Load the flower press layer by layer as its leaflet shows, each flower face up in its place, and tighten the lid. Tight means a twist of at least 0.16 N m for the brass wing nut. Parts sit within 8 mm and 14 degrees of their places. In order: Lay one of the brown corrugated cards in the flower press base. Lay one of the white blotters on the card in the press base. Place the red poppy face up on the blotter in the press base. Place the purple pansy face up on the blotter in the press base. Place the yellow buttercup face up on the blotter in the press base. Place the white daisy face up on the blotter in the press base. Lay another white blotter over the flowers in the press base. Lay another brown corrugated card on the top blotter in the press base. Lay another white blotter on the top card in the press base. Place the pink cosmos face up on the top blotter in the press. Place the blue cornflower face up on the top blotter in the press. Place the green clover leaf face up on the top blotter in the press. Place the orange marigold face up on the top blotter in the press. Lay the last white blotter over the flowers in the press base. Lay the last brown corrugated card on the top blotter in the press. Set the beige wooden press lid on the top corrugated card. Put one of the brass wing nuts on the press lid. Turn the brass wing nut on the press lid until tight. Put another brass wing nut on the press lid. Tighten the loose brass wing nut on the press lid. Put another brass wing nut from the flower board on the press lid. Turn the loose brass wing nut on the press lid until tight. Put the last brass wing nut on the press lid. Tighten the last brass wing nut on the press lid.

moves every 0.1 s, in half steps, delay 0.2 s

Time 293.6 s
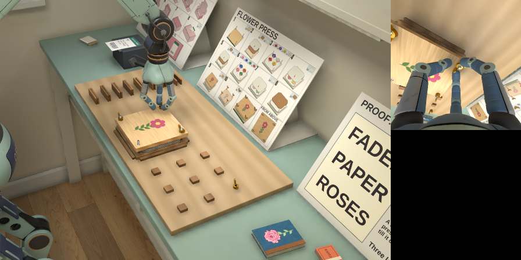C536 R480686541500600500596500527020t500483647i516509647m484510646e424562517

R502500508500616500500i498502499
R505500507500616500500
R505500507499616502500m501497499
R506500506499614502500
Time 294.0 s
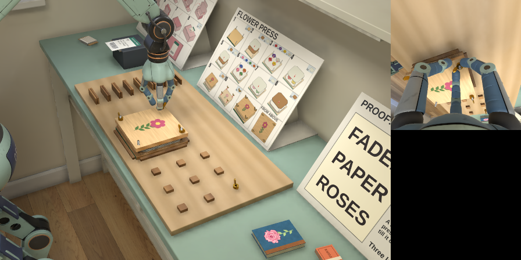C536 R480686543500600500583500445019t500483647i516509647m485509646e425562518

R507500504498614499500
R508500502498614499500
R509500500499614502500i499501500
R508500498499616502500
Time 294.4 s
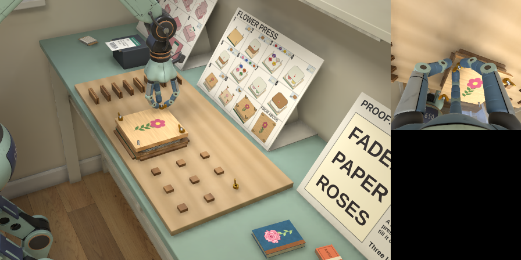C536 R482686544500600500512500401019t500483647i515509646m485508646e425563519

R507500495498612499500
R505500496498594499500m501499500
R504498497500566500500
R501496498500512500500
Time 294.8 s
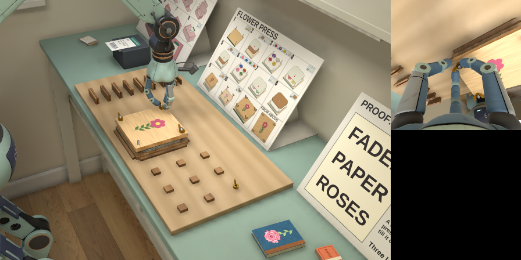C536 R483686543500600500435500424019t500483647i515509646m484508646e426564518

R497492501500458500500
R495488504500418500500
R493484505500394500500i499500501m500501500
R492484502503386499500i500499500
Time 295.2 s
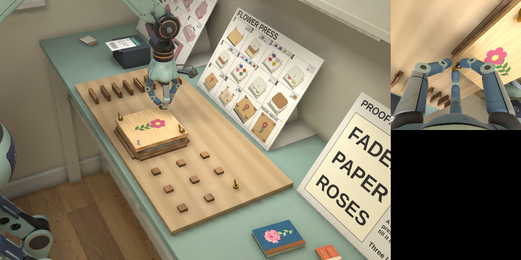C536 R483685543500600500438500422019t500483647i515510646m485508646e425563518

R494486499503386499500i501499500
R495492497500386500500
R495498497500386500500
R497500496500386500500
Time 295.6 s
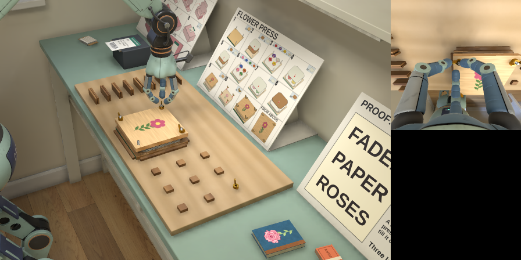C536 R482682544500600500517500401019t500483647i515509646m485509647e423561518

R498500495502388501500
R499500497502386501500
R499500497501384498500
R499500497501386498500
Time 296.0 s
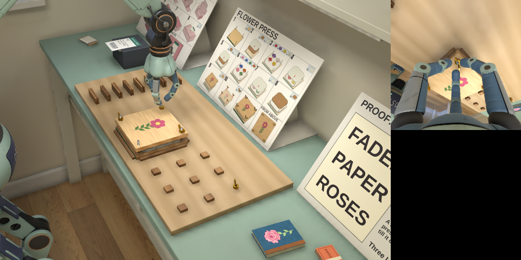C536 R481682543499600500586501449019t500483647i516509646m485509647e423561517

R500500500500386500500
R500500500500386500500
R500500500502386501500
R498500499502388501500
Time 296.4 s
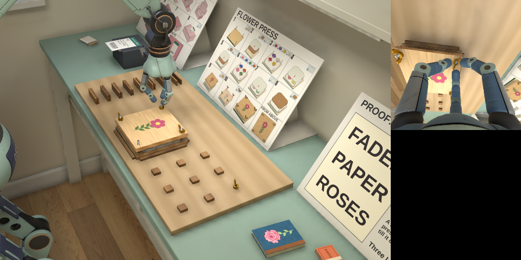C536 R481682543500600500595500533019t500483647i516509646m485509647e423560517

R498500499501386498500
R496500498501386498500
R496500498500384500500
R497500496500386500500
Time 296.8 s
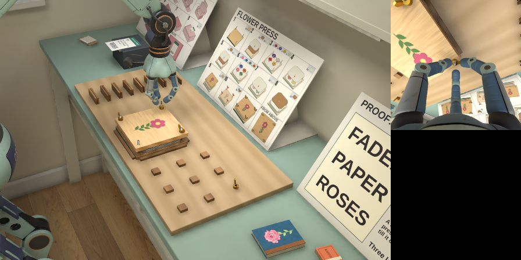C536 R481682542500600500538500593019t500483647i516509646m485509647e423560517

R497500496503386499500
R498500495503386499500
R498502495500386500500
R501506494500384500500
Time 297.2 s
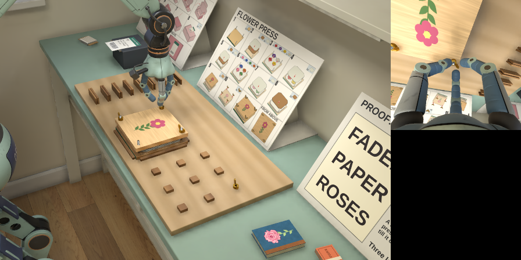C536 R480682542500600501454499589019t500483647i516509646m485509647e423560517

R504510493501388498500
R504514493501406498500
R502516496500428500500
R503512499500460500500
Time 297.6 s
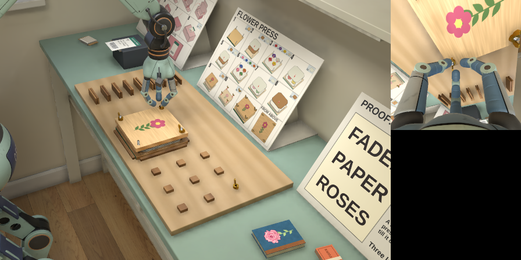C536 R481684540500600500403500526019t500483647i516509646m485509647e424561516

hold
hold
hold
R497502501500528500500
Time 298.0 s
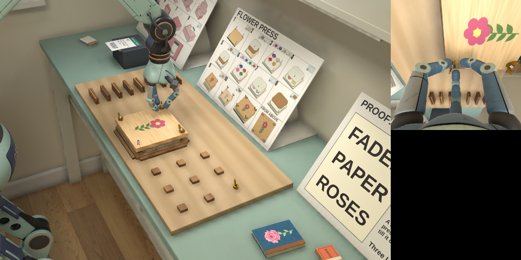C536 R481686540499600500400499500019t500483647i516509646m485509647e425562517

R496506503500558500500
R494504506500586500500
R494502506499604502500
R496500507499612502500m499500500
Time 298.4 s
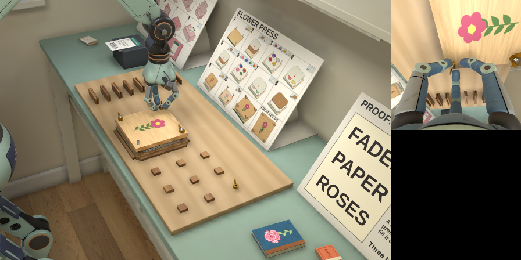C536 R480686540500600500405500530019t500482647i516509646m485509647e424562517

R498500508497616501500
R500500509497614501500
R502500510500614500500
R502500508500616500500
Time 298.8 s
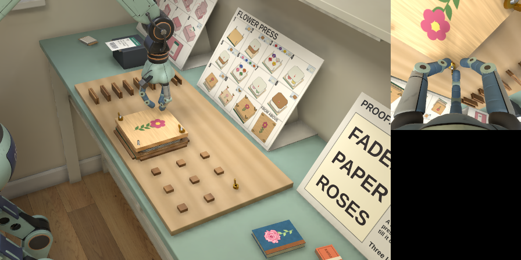C536 R480686542500600500458500591020t500481647i516509646m485510647e424562518

R505500507500618500500
R506500506499616502500m499499500
R507500504499616502500
R508502502500614500500t500502499m499498500
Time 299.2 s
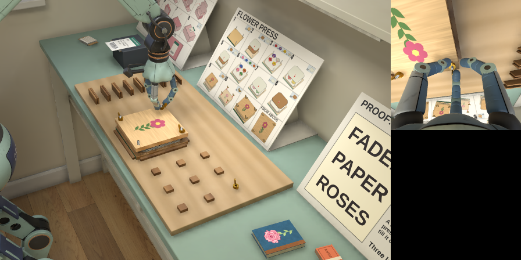C536 R481686544500600500543500590021t500481647i516509646m485510647e425563519

R509502500500614500500
R508500498499616502500
R509500496499616502500
R507500495498616499500
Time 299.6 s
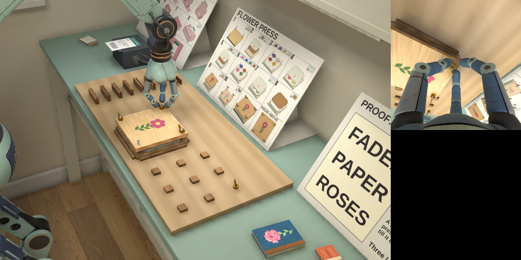C536 R482686544500600500596500527020t500482646i516509646m485510647e426564519

R506500494498616499500
R504500493500614500500m498497500
R503500490499616502500
R500500491499616502500
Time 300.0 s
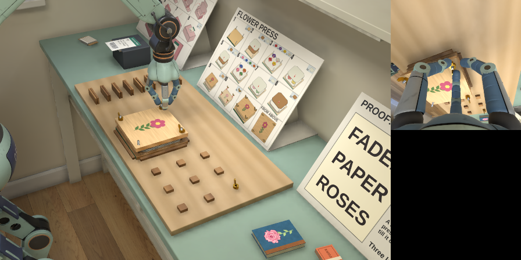C536 R484687543500600500583500444020t500482646i516509646m485510647e426564518

R498500492500614500500
R496500491498614499500
R495500493497616501500t500501500
R494500494499616502500
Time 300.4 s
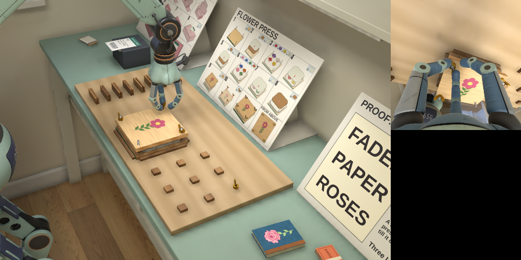C536 R484687541500600500511501401020t500482646i516509646m485509646e426564517

R493500496500612500500m498498501
R493500496498594499500
R494500499499568502500
R499496502500514500500m499499500
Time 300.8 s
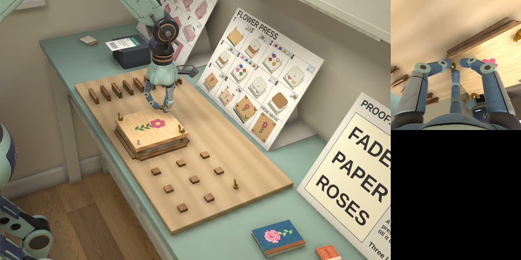C536 R483687540500600500433500425020t500482647i516509646m484508647e426563517

R504492502500458500500
R505488503500418500500
R507486504501396498500t500499500m500501500
R506484506501386498500t500499500
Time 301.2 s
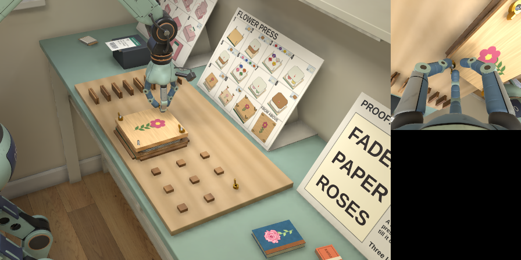C536 R483685540499600500436500423019t500483646i516509646m483507647e425562517

R503486506500384500500m501502500
R502492505502386501500
R499498506502386501500
R498500504501386498500
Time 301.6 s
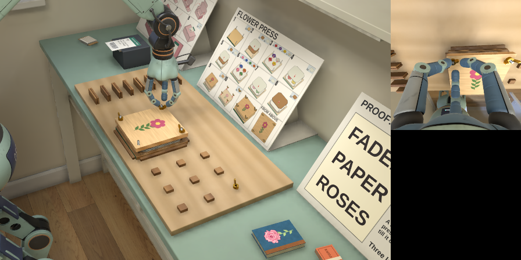C536 R484682541500600500526500403020t500482647i516509646m484509647e424562517

R498502504501386498500
R498500504500386500500
R499500502500386500500
R499500502502386501500
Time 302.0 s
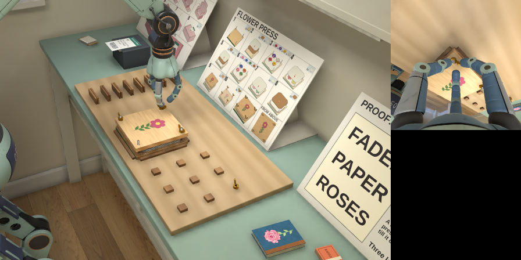C536 R483682542500600500585500447020t500482647i516509646m484509647e424562517

R499500502502386501500
R500500500501386498500
R500500500501386498500
R499500502500386500500
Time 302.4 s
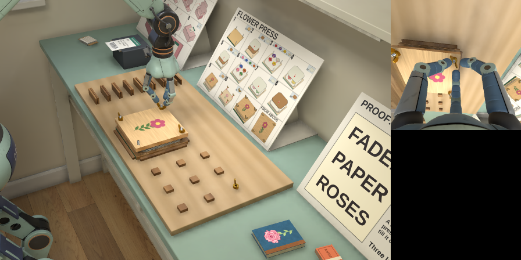C536 R483682542500600500595500530020t500482647i516509646m484509647e424561517

R501500503500384500500
R501500503500384500500
R501500503500388500500
R500500504503386499500
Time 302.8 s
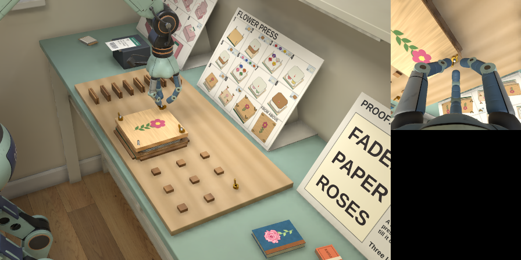C536 R483682543500600500539500592020t500482647i516509646m484509647e424562517

R497500505503384499500
R495500504500384500500
R495502504500386500500
R494506503501386498500
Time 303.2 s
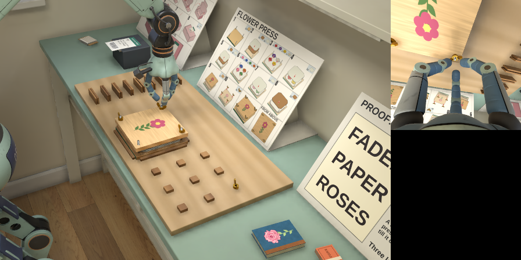C536 R483682544500600500456499590020t500482647i516509646m484509647e424562518

R493510501501390498500
R492514498500406500500
R494518499500428500500
R498512499500460500500
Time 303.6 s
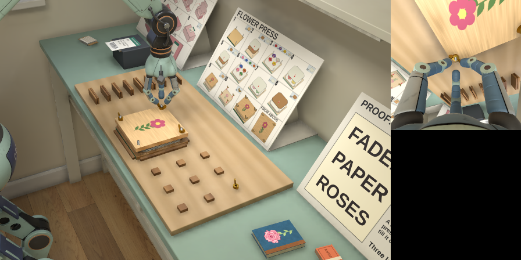C536 R481684544500600500404500527020t500482647i516509646m484509647e424562518

hold
hold
hold
R502502501500528500500
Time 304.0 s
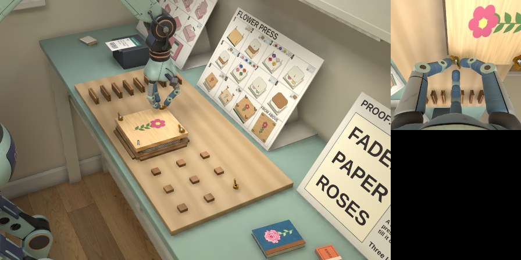C536 R481686544499600500400499502020t500482647i516509646m484509647e425563519

R504504502500558500500
R506504501500580500500
R506502501500592500500
R507502499500598500500
